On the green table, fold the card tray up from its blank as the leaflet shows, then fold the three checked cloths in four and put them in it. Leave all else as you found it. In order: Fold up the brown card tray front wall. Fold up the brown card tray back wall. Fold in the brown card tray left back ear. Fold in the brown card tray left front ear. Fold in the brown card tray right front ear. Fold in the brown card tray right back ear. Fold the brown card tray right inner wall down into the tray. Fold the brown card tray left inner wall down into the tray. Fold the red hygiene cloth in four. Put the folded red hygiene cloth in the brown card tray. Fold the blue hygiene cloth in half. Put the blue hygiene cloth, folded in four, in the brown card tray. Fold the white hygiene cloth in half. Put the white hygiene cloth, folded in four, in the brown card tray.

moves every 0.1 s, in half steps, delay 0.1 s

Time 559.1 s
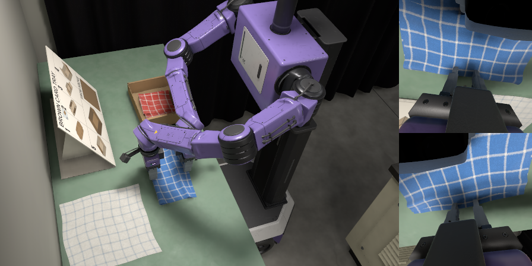C549 R504793466497600499469500595035e494730549 L474793456504600500531499405035e537701417

R500504500
L500502500
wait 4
R500504500 L500504500
R500504500500500500490 L500506500500500500490
R500506500500500500490 L500506500500500500490
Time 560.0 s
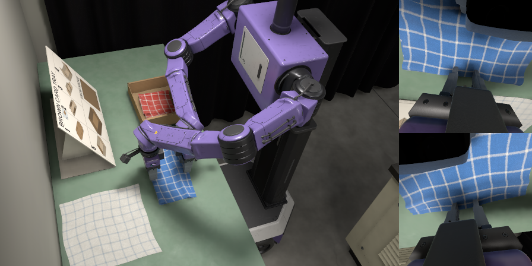C549 R504794466497600499469500595035e494730549 L474794456503600500531499405035e537701417

L500506498500500500504
R500506498500500500504
R500506498500500500495 L500508498500500500490
R498506500500500500490 L500508500500500500490
hold
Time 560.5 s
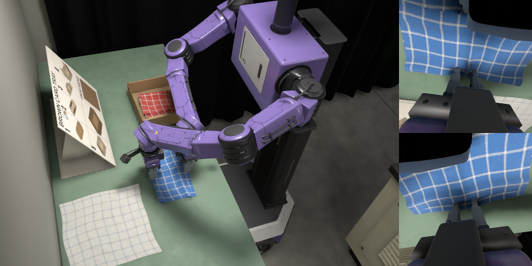C549 R505794465496600498469500595021e494730549 L474794456503600501531500405019e537701417

hold
R498508500500500500495 L502508498500502498495
hold
R498506500 L502506498
hold
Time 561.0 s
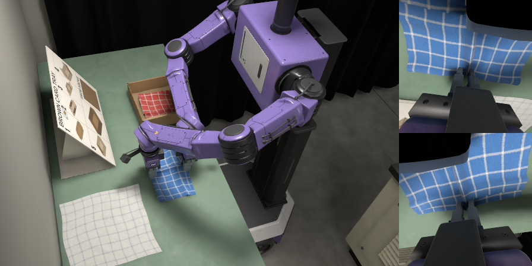C549 R505794466496600498469501595015e494730549 L474794456503600501530500405015e537701417

R498506500502500500494 L500508498500500500494
hold
R500508500
hold
R500506500500500498495 L500508498500500498495
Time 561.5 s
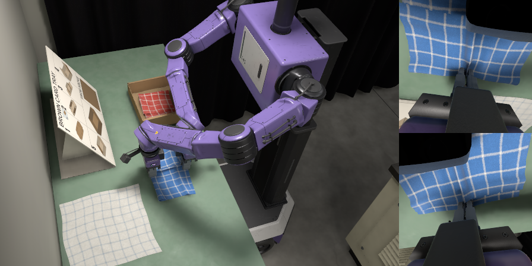C549 R505794466496600499469500595008e494730549 L474794456503600501530500405008e537701417

hold
hold
R498508500
hold
hold
R498506500
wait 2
R498508500
hold
L500506498
R498506500
L500508498
hold
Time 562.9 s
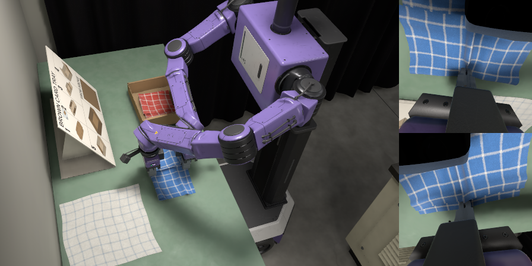C549 R505794465497600498469501595002e494730549 L474794456503600501530500405002e537701417

R498508500
hold
hold
R498506500
hold
hold
R498508500
hold
hold
hold
R498506500
hold
hold
R498508500
hold
hold
hold
R498506500
hold
hold
R498508500
hold
hold
hold
R498506500
hold
hold
R498508500
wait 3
R498506500
hold
hold
R498508500
hold
hold
R500496500500502502500 L500496498
R500482500 L500484498500502500500
R500470500502502500500 L498472498
R502460502502502500500e492482499 L498462500
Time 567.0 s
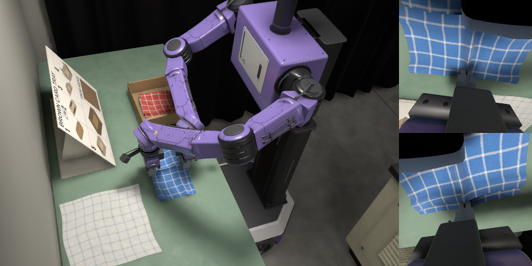C549 R504793465496600498470500595002e493729549 L474793456503600501530500405002e537701417

R502456502e492482499 L500456502
R502452502e492480499 L500452500
R500448500e490474500 L498448500
R500446500e490472500 L498446500
R500444502e490470500 L498442500
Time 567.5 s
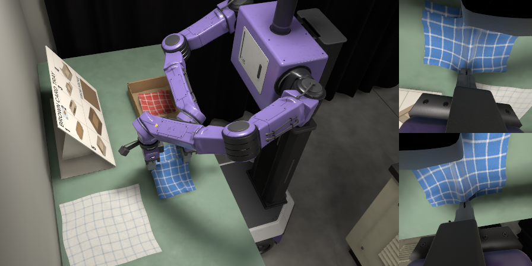C549 R505783466496600499471500596002e491724549 L474783456503600501530500404002e538695416

R500440502500498500500e490468500 L500438500
R501438504e490466500 L500438502500498498500
R501440504e490468502 L500440500
R501442506500496500500 L500444502500496498500
R499446508500494500500 L501446504500494500500
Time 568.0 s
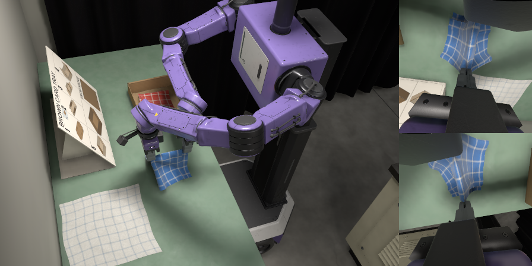C549 R505770466496600499470500595002e489717549 L474769456503600501530500405002e540689415

R500452512500492500500 L503450504500492500500
R499456514502492500500 L503456506500490500500
R499462518502490500500e490480514 L503462506500490500500
R495464519502488500500e491490518 L501466506500488500500
R497470519500488498500e491492518 L501470506500488500500
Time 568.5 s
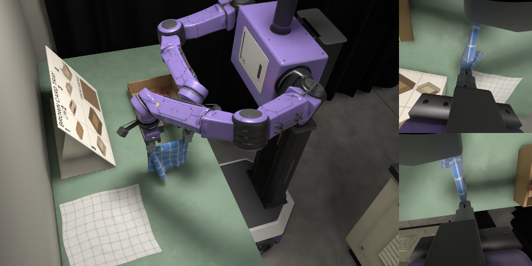C549 R505760469496600499464500593002e487711551 L474759457503600501537500407002e542683415

R497474519500488500500e492488514 L501472506500488500500
R498482513500492500500
hold
L500498500
hold
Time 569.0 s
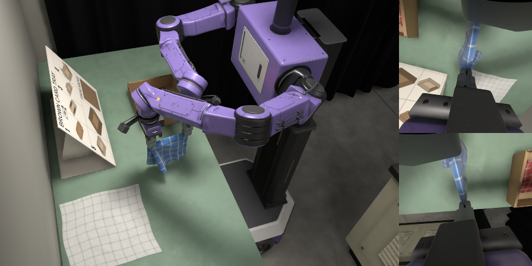C549 R504755472496600498458500591002e485709554 L475755458503600501542500409002e543680415

hold
hold
hold
L500500502
hold
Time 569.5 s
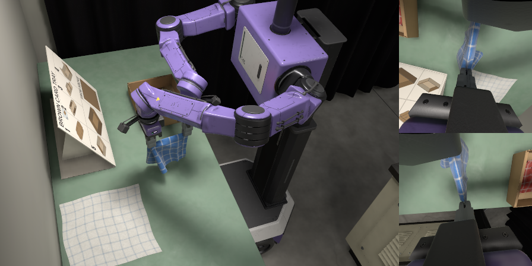C549 R504755472496600499458500591002e485709554 L475755458503600501542500409002e543680415

hold
hold
hold
hold
hold
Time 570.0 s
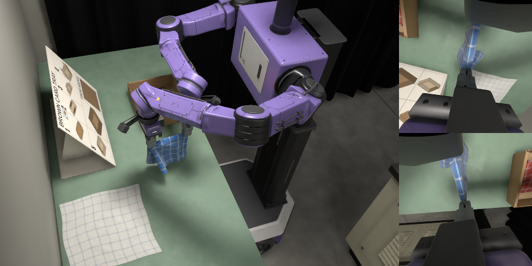C549 R504755472496600499458500591002e485709554 L475755458503600501542500409002e543680415

hold
hold
hold
hold
hold
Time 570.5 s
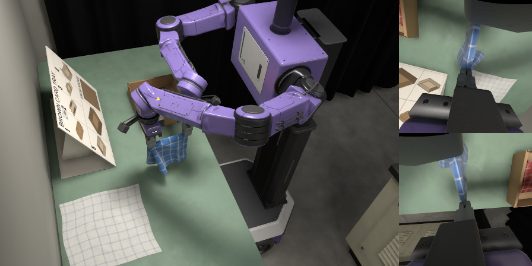C549 R504755472496600499458500591002e485709554 L475755458503600501542500409002e543680415

hold
R497492515500490500500 L501492506500490500500
R493486530500480498500 L502486512500480498500e497492507
R491482542500474498500 L503482520498474498500e497488509
R490482546500474498500 L504480522498474498500
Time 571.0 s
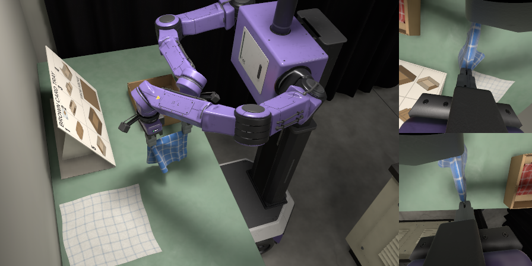C549 R503754475497600498452500588002e484709556 L475754459503600502548500413002e543679416

R488480547500474500500e488506545 L504480522498474500500
R488480547500472500500 L504480522500472500500
R488480549500472500500 L506480523500472498500
R487480551500470498500 L507480525500472498500
R485480555500470498500 L509480529498470498500
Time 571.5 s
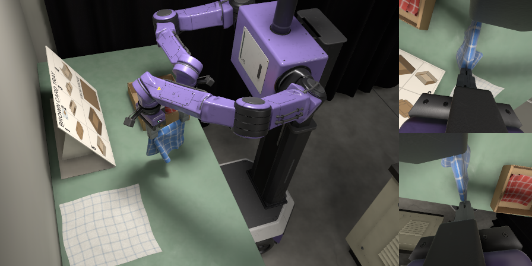C549 R501750485498600496435501576002e481710566 L476750464504600501565499424002e542675418

R486480557500470498500e494506556 L510480531498468498500
R486482557500468498500e496506556 L512480532498468498500
R484484560500466498500e498512559 L512482534500468498500
R483486562502466500500e500506557 L515484538500466498500
R483486564502466498500e503510560 L515486540500464498500
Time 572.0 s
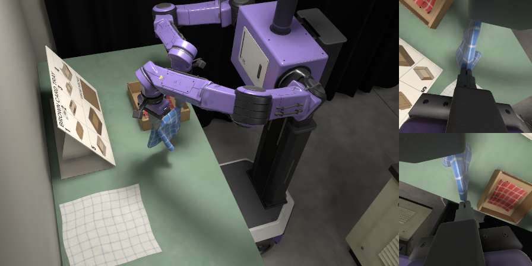C549 R497745497500600495418503558002e480711578 L478745471505600501581497442002e541669422

R481490566502464498500e505512564 L516490546498464498500
R482492568500462498500e510516565 L519492547498464498500
R480494571500462498500 L522494553500462498500
R480496571500460498500 L524494555500460498500
R482496572502460498500 L527496558500458498500
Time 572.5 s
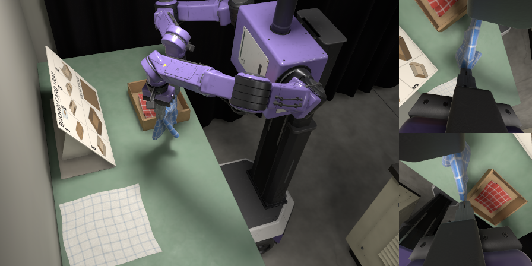C549 R493743512503600495406504533002e481714593 L482743481505600502594496467002e540664428

R482496572502458498500e520510566 L529496558500458498500
R482496572502460498500e523514561 L529496562500460498500
R484496570502460498500e523502563 L530494564499460496500
R486496570502462498500e526490565 L528496568499462496500
R486498568502464498500e526476566 L526496568502464498500
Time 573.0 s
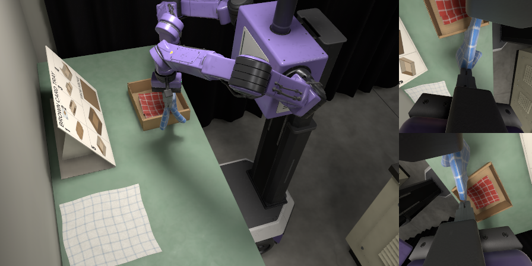C549 R489743528506600496400506503002e486716607 L488743495506600503600494497002e540657437

R486498568502466498500e530478566 L524498569502466498500
R487498565502468498500e531482562 L522498567502470498500
R489498563501474496500e532482557 L518498568499474496500
R489500563501476496500e534480555 L516498566499476496500
R487502563502480498500 L510500569502480498500
